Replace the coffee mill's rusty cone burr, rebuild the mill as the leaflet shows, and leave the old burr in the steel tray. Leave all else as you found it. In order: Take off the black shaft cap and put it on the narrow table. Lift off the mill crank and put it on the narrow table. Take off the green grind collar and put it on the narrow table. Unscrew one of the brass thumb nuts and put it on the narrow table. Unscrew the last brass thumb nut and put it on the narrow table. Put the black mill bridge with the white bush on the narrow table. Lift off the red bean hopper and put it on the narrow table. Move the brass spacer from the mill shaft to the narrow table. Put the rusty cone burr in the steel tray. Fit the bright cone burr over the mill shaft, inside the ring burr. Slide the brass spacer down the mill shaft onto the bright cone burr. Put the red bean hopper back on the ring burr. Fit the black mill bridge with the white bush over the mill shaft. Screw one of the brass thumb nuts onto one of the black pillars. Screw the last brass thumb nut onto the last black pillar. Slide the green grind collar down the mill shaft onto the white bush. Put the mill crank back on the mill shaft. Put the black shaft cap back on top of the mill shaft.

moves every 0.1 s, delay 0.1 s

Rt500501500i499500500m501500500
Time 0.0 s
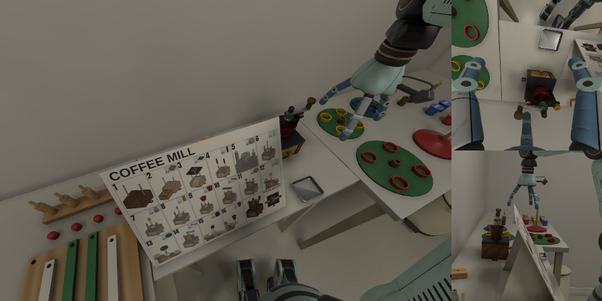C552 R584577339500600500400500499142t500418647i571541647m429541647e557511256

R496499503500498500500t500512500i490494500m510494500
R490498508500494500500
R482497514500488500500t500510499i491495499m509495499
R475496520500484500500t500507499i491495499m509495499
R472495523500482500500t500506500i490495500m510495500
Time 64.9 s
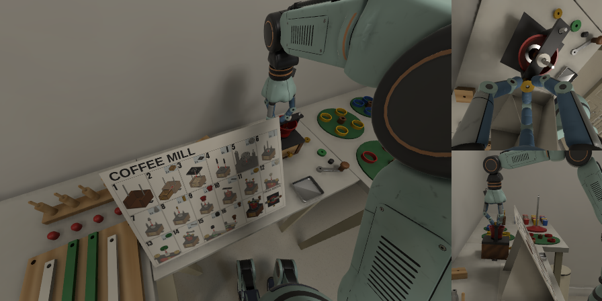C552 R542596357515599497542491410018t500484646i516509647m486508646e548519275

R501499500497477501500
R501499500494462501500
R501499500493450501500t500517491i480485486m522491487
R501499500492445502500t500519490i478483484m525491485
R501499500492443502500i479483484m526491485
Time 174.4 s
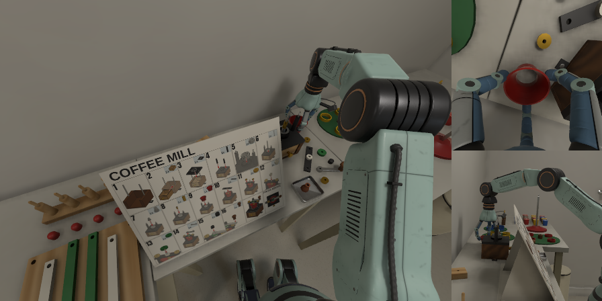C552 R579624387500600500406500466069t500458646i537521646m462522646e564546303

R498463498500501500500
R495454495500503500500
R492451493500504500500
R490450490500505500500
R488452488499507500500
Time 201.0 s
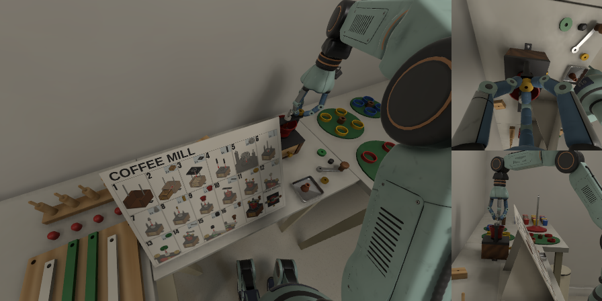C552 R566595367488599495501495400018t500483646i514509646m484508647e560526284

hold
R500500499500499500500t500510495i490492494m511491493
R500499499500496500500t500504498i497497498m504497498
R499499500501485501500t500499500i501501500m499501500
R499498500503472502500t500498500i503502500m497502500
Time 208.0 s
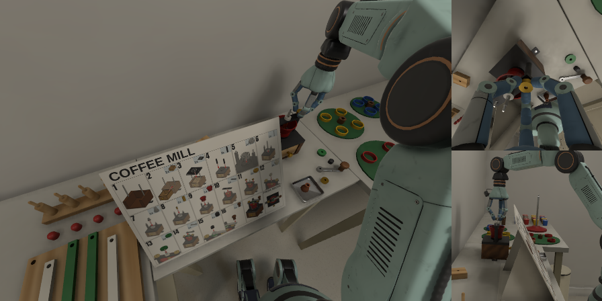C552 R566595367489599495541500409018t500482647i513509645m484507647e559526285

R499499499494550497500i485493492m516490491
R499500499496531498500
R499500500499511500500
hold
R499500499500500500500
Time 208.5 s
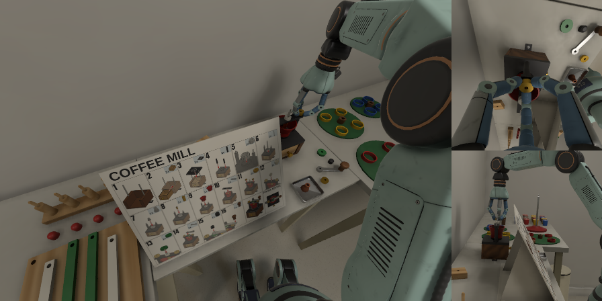C552 R566595367488599495503496400018t500482646i514508645m484508647e559526284

hold
hold
R499499500500499500500t500510495i489495494m513491493
R499499500500496501500t500503499i496498499m504497498
R499498500501484501500t500499500i501500500m499500500
R499497499503471502500t500497500i502501500m497502500
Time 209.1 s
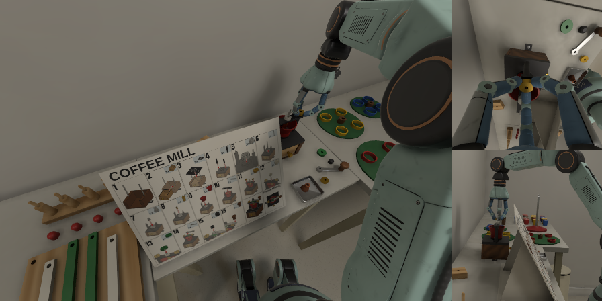C552 R566595367488599495509496400020t500481647i515509646m484508647e559526285

R499498499505458503500t500497500i503501500
R500499500506449503500
R500500501507445503500t500499500i501500499
R500500501507444503500
R500500500507444503500
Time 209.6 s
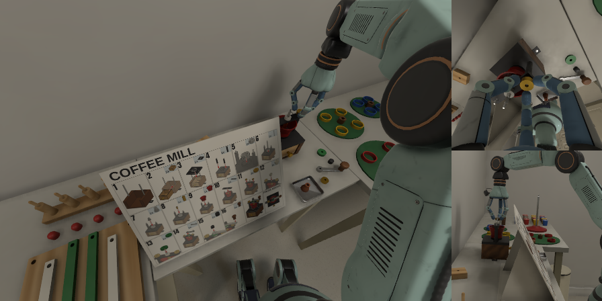C552 R566594367488599495582507444026t500478647i518510646m481510647e560526284

R500500499507443503500i500500501m499501500
R501500500507444503500i501500501
R501500500506444503500
R500500500506443503500
R500500500507444503500i501501500
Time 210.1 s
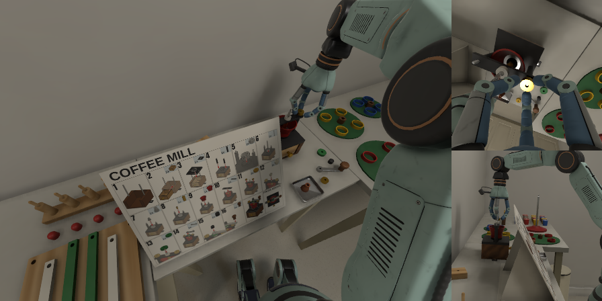C552 R566594367488599495582512555027t500478647i518510646m481511647e560526284

R500500500507444503500
R500500500507443503500
R500500500506444503500
R500500500506444503500
R500500500507443503500t500499500
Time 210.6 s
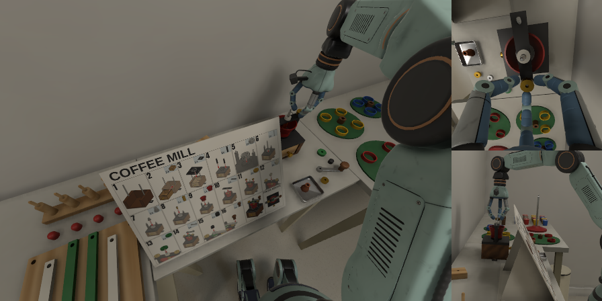C552 R566594367488599495491504599028t500478647i519511646m480511647e560526284

R500500500507444503500
R500500500507444503500
R500500500506444503500
R500500500506443503500
R500500500507443503500
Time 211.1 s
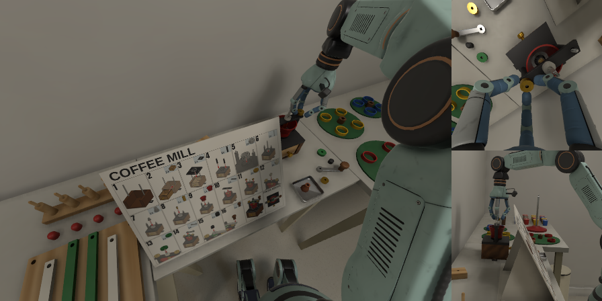C552 R566594367488599495414492550029t500477647i519511646m480511647e560526285

R500500500507443503500
R500500500507444503500
R499500501507444503500
R500500500507444503500
R500502500507444503500
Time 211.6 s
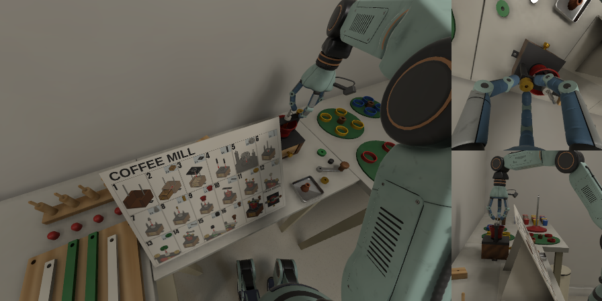C552 R566594367488599495416487447029t500477647i519511646m480511647e560526285

R500503500506447503500
R500502500504467501500
R500500500502488500500
hold
hold
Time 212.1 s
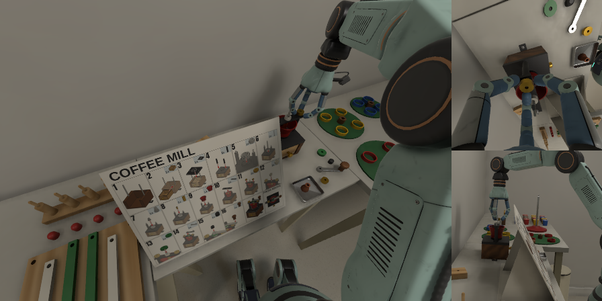C552 R566595367489599495463491408029t500477647i519511646m480511647e560526284

R500500500500501500500t500505500i497498501m505497500
R500500500500502500500
Rt500505500i496497500m505497500
R500500500499502500500t500501500i495497500m501499500
R500501500499506500500i495497500m501500499
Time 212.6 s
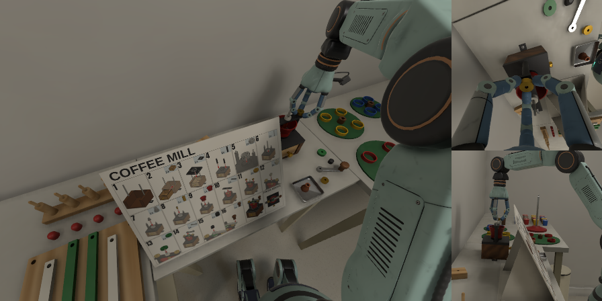C552 R566595367489599495461491408022t500481647i516509647m484509648e560526285

R500501500499512500500t500504498i496498498m506497497
R500500500497527499500t500509496i490495494m512493494
R500500500494544497500t500511495i488494493m514491493
R500500500493552497500i487493493m514491493
R500500499494553497500t500512495i486492492m515491492
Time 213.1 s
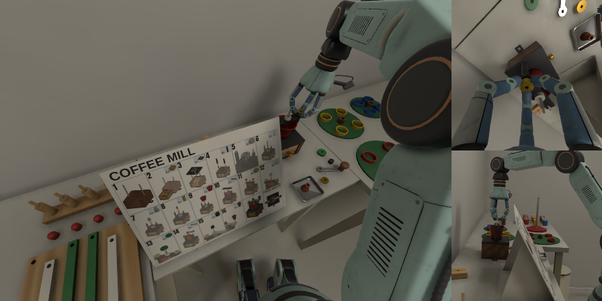C552 R566595367489599495421488440019t500482646i515508647m485509647e560526285

R501500499494553497500t500513494i484492490m516490491
R500500499493554497500i483491490
R500499499493555497500t500513494
R500499499493554497500
R500499499494553498500
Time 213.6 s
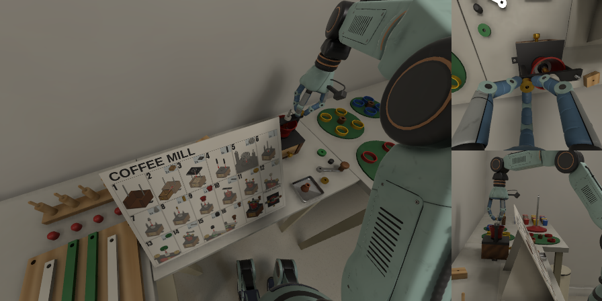C552 R566595367489599495412492547018t500483646i515508647m486508646e559526284

R500499499494554498500
R500499499493555497500
R500499499493554497500
R499499499493554498500i481492489m515490492
R499499499493554498500
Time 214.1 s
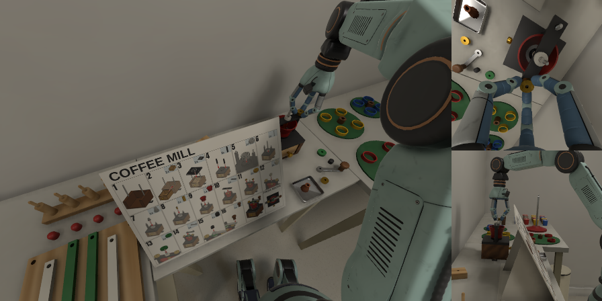C552 R566595367489599495494504600018t500482646i516508647m486508646e559526284

R499499499493553497500
R499499499494554497500
R499499499494554498500
R499499499494554498500
R499500500493554498500
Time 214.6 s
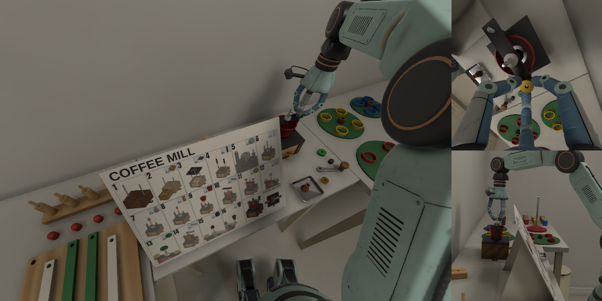C552 R566595367489599495575512565018t500483646i515508647m485508646e559526284

R499500500493554498500
R500499500494554497500
R500499500494554497500i483491491
R499499500494554498500
R500500500494554498500
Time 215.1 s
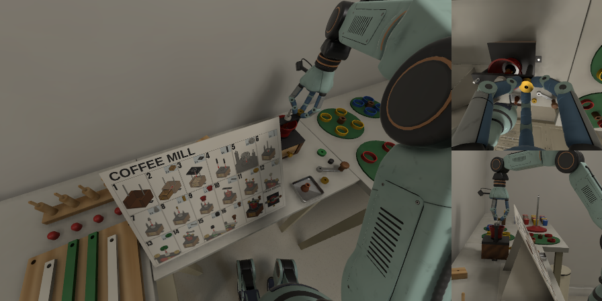C552 R566595367489599495594509468018t500482646i514509646m484507647e560526284

R500500500493554497500
R500499500493554497500
R500499500494554497500i484490491m518492491
R500500499494550498500
R500500500496532499500
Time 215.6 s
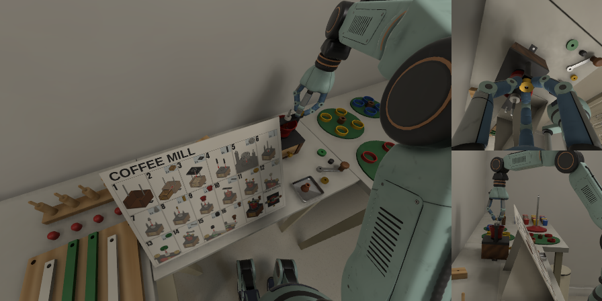C552 R566595367489599495523498403018t500483646i515508646m485508647e560526284

hold
R500500499500502500500t500511495i486492492m515493492
Rt500509496i488493493m513494493
Ri488493494
Rt500507497i490494495m510495495
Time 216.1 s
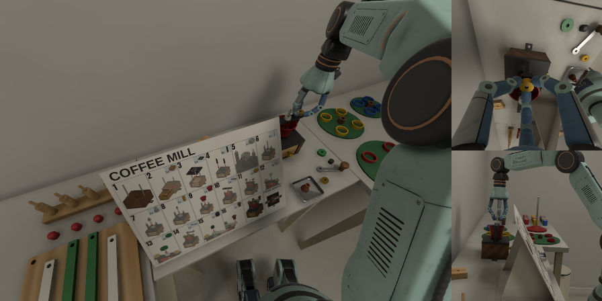C552 R566595367488599495504496400018t500483646i515508646m485508647e560526284

R500499500500498500500t500503499i496498499m504498499
R500499500500495500500t500499500i501501500m499500500
R500498500501485501500t500497500i503502500m497502500
R500498500503472502500t500496499i503502499m497502499
R500498500505458502500t500497500
